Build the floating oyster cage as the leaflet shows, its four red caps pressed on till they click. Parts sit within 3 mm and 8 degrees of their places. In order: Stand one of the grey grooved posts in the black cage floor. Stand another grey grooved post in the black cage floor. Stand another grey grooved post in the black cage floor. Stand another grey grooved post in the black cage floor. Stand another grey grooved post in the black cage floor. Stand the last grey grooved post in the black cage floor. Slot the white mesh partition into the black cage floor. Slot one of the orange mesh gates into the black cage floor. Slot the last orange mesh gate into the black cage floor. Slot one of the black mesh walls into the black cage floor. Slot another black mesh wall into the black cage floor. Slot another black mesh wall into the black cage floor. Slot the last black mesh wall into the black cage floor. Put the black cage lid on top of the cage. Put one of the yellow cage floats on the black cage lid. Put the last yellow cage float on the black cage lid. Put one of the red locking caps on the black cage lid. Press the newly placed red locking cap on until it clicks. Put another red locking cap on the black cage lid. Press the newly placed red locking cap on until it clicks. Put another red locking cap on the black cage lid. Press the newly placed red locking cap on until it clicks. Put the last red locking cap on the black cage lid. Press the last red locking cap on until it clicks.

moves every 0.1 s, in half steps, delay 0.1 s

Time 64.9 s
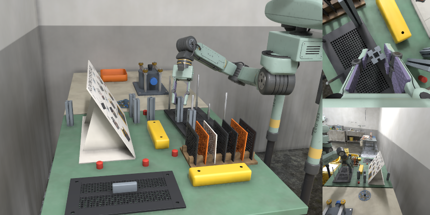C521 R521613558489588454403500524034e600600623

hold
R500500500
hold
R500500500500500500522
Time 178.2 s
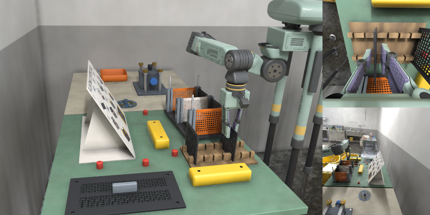C521 R561616492500600500402500480020e540556580

R500500500
hold
hold
hold
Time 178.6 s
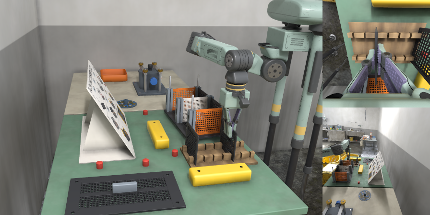C521 R561616492500600500402500480003e540556580

hold
hold
R500496500
R500484500
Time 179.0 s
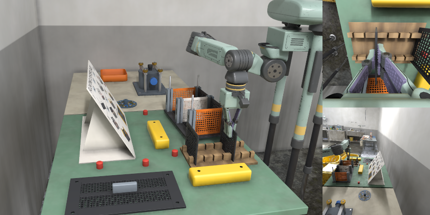C521 R561616492500600500402500480003e540556580

R500470500
R499452503
R496434506
R490418514
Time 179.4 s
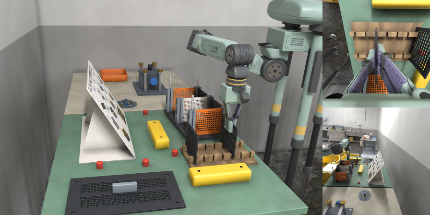C521 R560608492500600500402500480003e542552581

R482406523
R480406528
R476410531
R469424541502498499500
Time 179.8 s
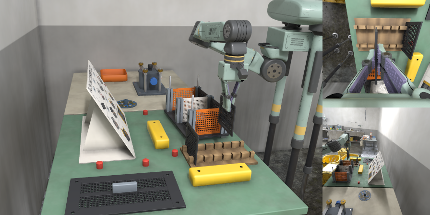C521 R557589497500600499402500480003e545544586

R458432553503496501500
R453438562
R450436567500498500500
R449434569500496500500
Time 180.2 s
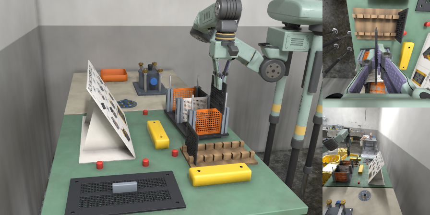C521 R548574508499600500402499478003e546540596

R447436570
R447444570502496499500
R446458572
R442480575503496501500
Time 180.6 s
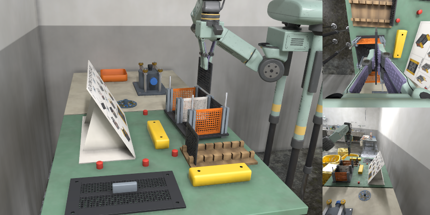C521 R537562523500600499403500475003e548538606

R442504575
R456526558
R473538534500498500500
R488536514
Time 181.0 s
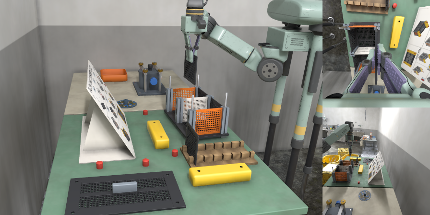C521 R527563537500600500404500474003e548543616

R497526503
R500512500
hold
hold
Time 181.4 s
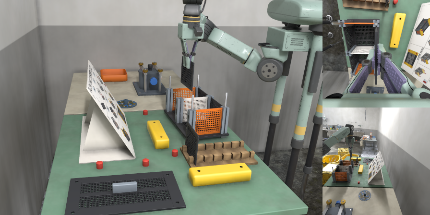C521 R526568538500600500404500473003e547545617

hold
R502514499
R501530497
R501548497
R500558500
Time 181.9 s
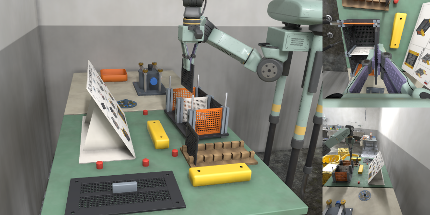C521 R526572538499600500404499473003e546547619

R500560500
R500554500e497520516
R500536500e504500513
R501520502e507490510
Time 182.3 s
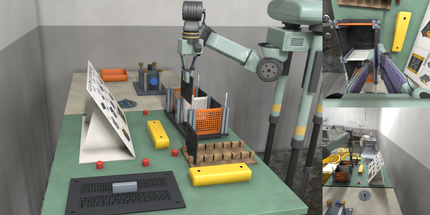C521 R526584538500600500404500473003e546551622

R501512502e504494507
R500512500
hold
hold
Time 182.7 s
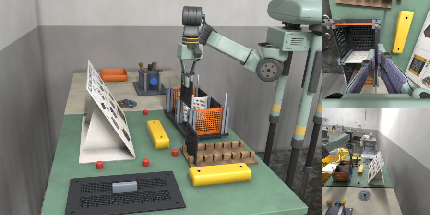C521 R526587538500600500404500473003e546550623

hold
R500514500
R500530500
R500550500
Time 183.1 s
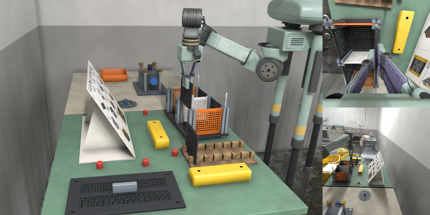C521 R526590538500600500404500473003e546552623

R499560498
R500566500
R500566500
R500566500
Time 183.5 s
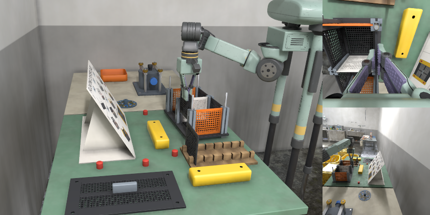C521 R526603538500600500404500473003e544558625

R500560500
R500542500
R500524500
R499510498
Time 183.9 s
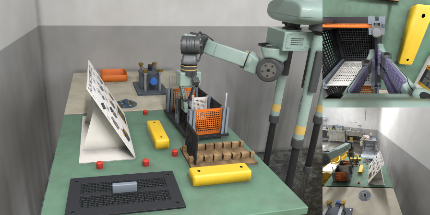C521 R526613538500600500404500473003e543562626

hold
R500500500
hold
R500500500502500499514
hold
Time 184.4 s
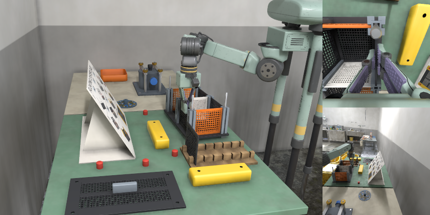C521 R526613538500600501404500473004e543563626

hold
hold
hold
hold
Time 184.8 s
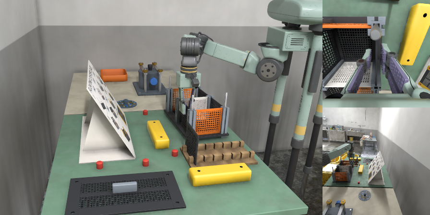C521 R526613538500600501404500473020e543562625

R500498500
R500484500
R500466500
R500438500
R500414500
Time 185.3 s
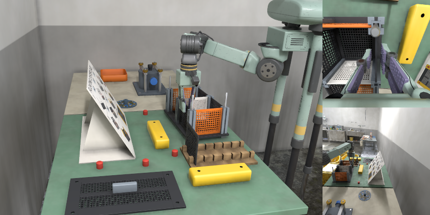C521 R526609538500600501404500473020e544559625

R501406497
R501412491
R502432468500502500500
R501458439
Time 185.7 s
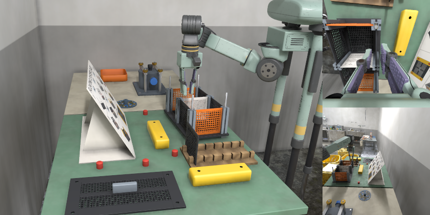C521 R526589537500600501404500473020e545550620

R502480409500504500500
R502494394500504500500
R504510389500504500500
R503528394498504501500
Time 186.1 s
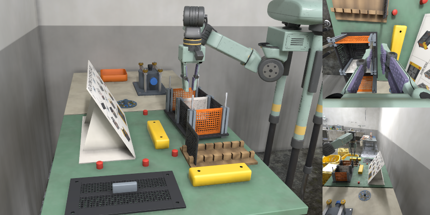C521 R527586517500600501403501475020e543547600

R503548398498504501500
R501560407499504503500
R502566409499504503500
R501566413
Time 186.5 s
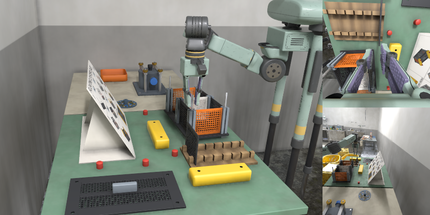C521 R527595497500600501402500478020e542552581

R501554437498502501500
R500540462
R499522484
hold
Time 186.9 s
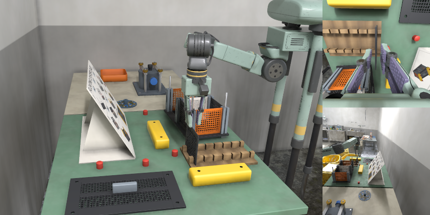C521 R527605485500600501402500480020e542557573

hold
hold
R499508503500502500500
R499520503
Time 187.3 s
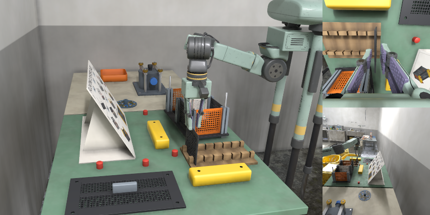C521 R527606485500600500402500480020e542557573

R499536503
R500542500
R500538500
R500526500
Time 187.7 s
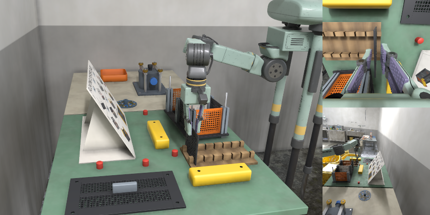C521 R527613485500600500402500480020e541560574

R500512500
hold
hold
R501500502500500500480
hold
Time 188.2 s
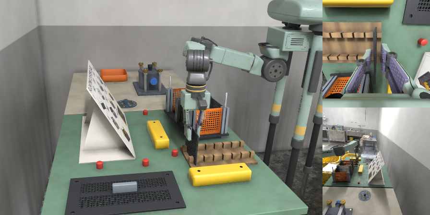C521 R527615485500600500402500480020e540561574

R500500500
hold
hold
hold
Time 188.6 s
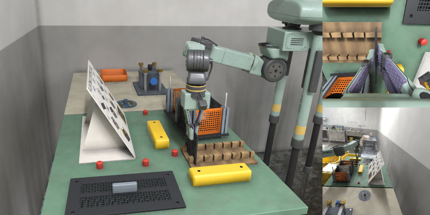C521 R527615485500600500402500480003e540561574

hold
hold
R500492500
R500478500
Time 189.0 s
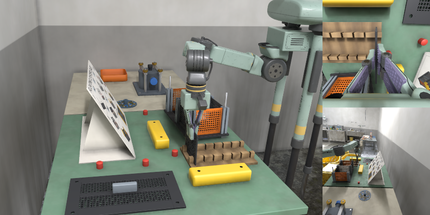C521 R527615485500600500402500480003e540561574

R500460500
R500448500
R499444515
R495448537
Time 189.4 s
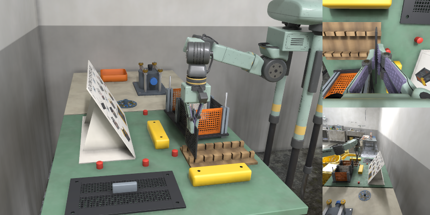C521 R527607485500600500402500480003e542556574

R491448562500498500500
R490446579
R490444587500498500500
R489444590502498499500
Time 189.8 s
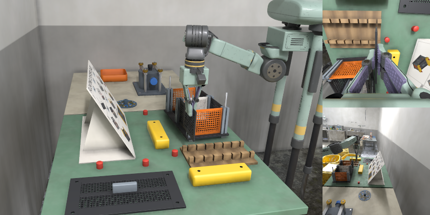C521 R526595499499600500402499479003e541550589

R487442590501498497500
R487440590501498497500
R489442590502498499500
R487442590502496499500
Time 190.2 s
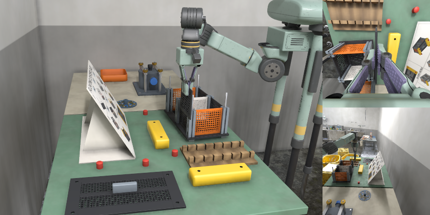C521 R523583518500600500402500478003e544545605

R489444590
R488444588
R489442590502498499500
R487442588
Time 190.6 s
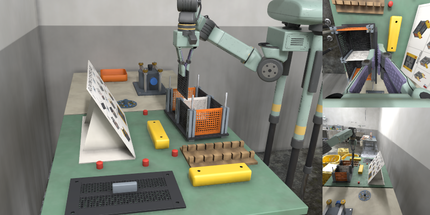C521 R521571537500600500403500476003e549542618

R487446590500498500500
R487454595500498500500
R487472597
R487494597502498499500
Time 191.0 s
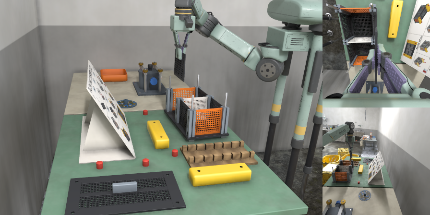C521 R519560556500600499403499475003e555540631

R489518583502496499500e526516561
R493534555
R497538528
R499530509
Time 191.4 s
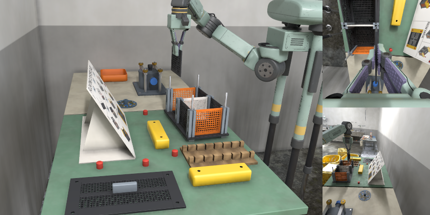C521 R517564571500600500404500473003e559544641

R500518500
hold
R500502500
hold
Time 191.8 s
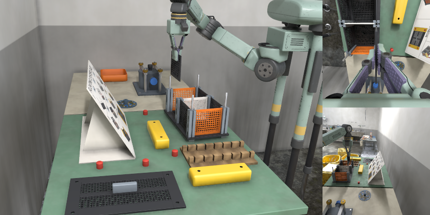C521 R517568572500600500404500473003e558546642

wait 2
R500512500
R499528503
R499548503e503514516
R498558501e513504521
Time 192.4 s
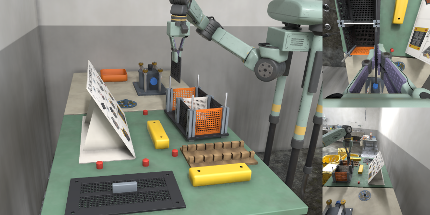C521 R517572572500600500404500473003e558548644

R500558500e512502519
R500552500
R500538500
R500522500
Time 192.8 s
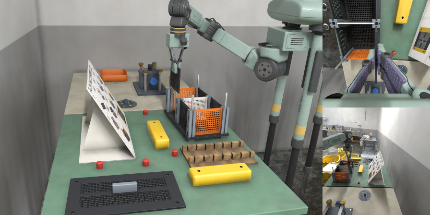C521 R517584572500600500404500473003e560550647

R500514500
R500512500
hold
hold
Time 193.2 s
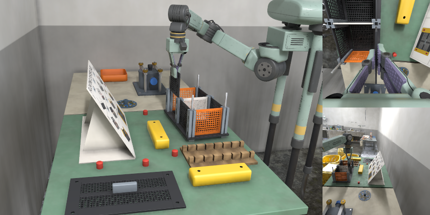C521 R517587572500600500404500473003e560551647

hold
R500514500
R500530500
R500548500
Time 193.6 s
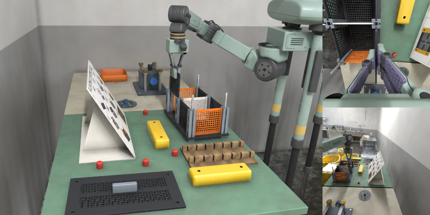C521 R517589572500600500404500473003e559552648

R500560500
R500568500
R500568500
R500564500
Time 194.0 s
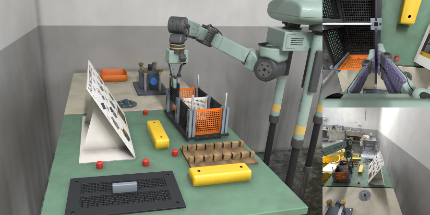C521 R516602572500600500404500473003e559559650

R500558500
R500544500
R500526500
hold
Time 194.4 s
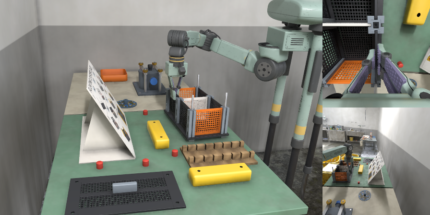C521 R516612572500600500404500473003e558563651

R500502500
hold
hold
R500502500500500500514
hold
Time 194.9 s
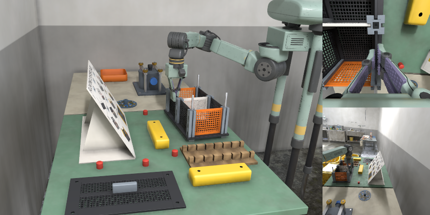C521 R517613572500600500404500473004e558563651

hold
hold
hold
hold
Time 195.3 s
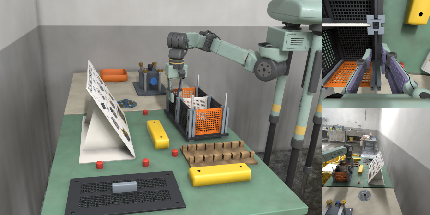C521 R517613572500600500404500473020e558563651

R500492500
R500478500
R500454500
R500430500
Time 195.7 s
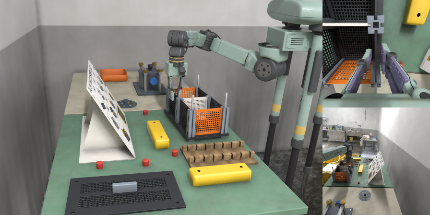C521 R517609572500600500404500473020e558561651

R500408500
R502400499
R502412499
R500440500
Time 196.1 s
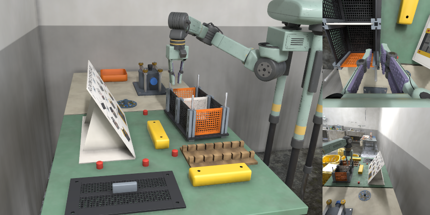C521 R517589572500600500404500473020e560552648

R498468501
R498488501
hold
hold
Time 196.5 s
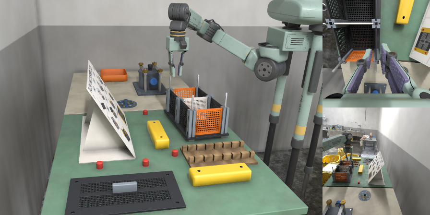C521 R517585572500600500404500473020e560550647

hold
R500500500
B500501500
B501505502
B501511503
B501518505
B502524507
